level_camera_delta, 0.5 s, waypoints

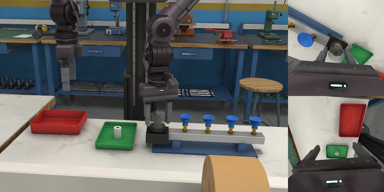R -231 275 914, 0 100 0, -7 0 100, 110. L 48 384 865, 0 100 0, -95 0 -31, 55. Base. Camera 475, 0 33 94, 100 -1 0

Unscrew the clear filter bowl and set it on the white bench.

R500500500500500500500 L500500500500499500483 B500500500
